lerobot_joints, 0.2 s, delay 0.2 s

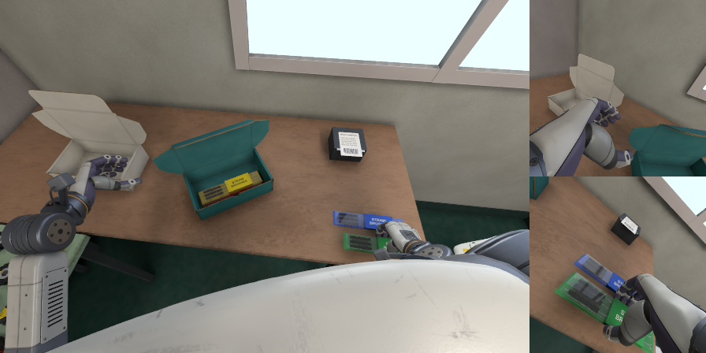R joints -24 89 -56 129 -29 -57 130, 222 -403 45, 0 0 -100, 93 -37 0, 45, tips 16 12 124, 21 73 125, 4 73 125, -12 73 121, -27 90 109. L joints -8 24 7 124 35 -51 53, 519 242 236, 44 -66 -61, -87 -48 -10, 59, tips 16 -10 125, 21 -83 126, 4 -84 126, -13 -84 122, -28 -86 109. Torso joints 770. Base. Head -14 57. Camera 118 -17 718, 52 -13 -84, -25 -97 0
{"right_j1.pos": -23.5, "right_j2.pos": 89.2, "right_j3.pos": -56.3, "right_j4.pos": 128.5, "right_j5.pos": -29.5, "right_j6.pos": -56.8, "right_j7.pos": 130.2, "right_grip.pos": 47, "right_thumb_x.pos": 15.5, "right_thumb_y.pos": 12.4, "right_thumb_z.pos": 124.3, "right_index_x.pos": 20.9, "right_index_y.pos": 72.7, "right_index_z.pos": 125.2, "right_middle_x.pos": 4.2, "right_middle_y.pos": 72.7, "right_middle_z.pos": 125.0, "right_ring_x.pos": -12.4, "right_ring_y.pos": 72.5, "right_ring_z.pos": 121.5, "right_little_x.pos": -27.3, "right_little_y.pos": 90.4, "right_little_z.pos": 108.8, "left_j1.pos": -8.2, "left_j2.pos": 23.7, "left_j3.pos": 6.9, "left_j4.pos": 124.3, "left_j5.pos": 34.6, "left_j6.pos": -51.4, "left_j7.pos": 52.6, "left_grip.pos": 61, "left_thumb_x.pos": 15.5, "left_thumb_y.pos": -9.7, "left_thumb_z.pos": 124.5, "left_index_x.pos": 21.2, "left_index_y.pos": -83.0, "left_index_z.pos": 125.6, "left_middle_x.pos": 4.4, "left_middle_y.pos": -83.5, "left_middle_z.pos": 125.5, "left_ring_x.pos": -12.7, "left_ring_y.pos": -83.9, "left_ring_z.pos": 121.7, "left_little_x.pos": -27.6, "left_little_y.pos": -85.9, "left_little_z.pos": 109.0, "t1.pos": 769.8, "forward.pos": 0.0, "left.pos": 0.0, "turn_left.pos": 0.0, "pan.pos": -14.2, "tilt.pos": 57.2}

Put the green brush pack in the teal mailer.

{"right_j1.pos": -13.9, "right_j2.pos": 79.3, "right_j3.pos": -52.1, "right_j4.pos": 134.2, "right_j5.pos": -15.1, "right_j6.pos": -61.8, "right_j7.pos": 105.5, "right_grip.pos": 32, "right_thumb_x.pos": 15.3, "right_thumb_y.pos": 27.0, "right_thumb_z.pos": 122.9, "right_index_x.pos": 20.7, "right_index_y.pos": 65.6, "right_index_z.pos": 123.8, "right_middle_x.pos": 4.2, "right_middle_y.pos": 68.0, "right_middle_z.pos": 124.0, "right_ring_x.pos": -12.2, "right_ring_y.pos": 70.6, "right_ring_z.pos": 121.2, "right_little_x.pos": -27.3, "right_little_y.pos": 90.5, "right_little_z.pos": 108.9, "left_j1.pos": -8.2, "left_j2.pos": 23.7, "left_j3.pos": 6.9, "left_j4.pos": 124.2, "left_j5.pos": 34.7, "left_j6.pos": -51.2, "left_j7.pos": 52.5, "left_grip.pos": 61, "left_thumb_x.pos": 15.4, "left_thumb_y.pos": -10.0, "left_thumb_z.pos": 124.5, "left_index_x.pos": 21.9, "left_index_y.pos": -83.8, "left_index_z.pos": 125.1, "left_middle_x.pos": 4.4, "left_middle_y.pos": -83.7, "left_middle_z.pos": 125.5, "left_ring_x.pos": -12.2, "left_ring_y.pos": -83.8, "left_ring_z.pos": 121.1, "left_little_x.pos": -27.6, "left_little_y.pos": -86.0, "left_little_z.pos": 108.9, "t1.pos": 770.7, "forward.pos": 0.1, "left.pos": 0.0, "turn_left.pos": 0.0, "pan.pos": -14.1, "tilt.pos": 57.2}
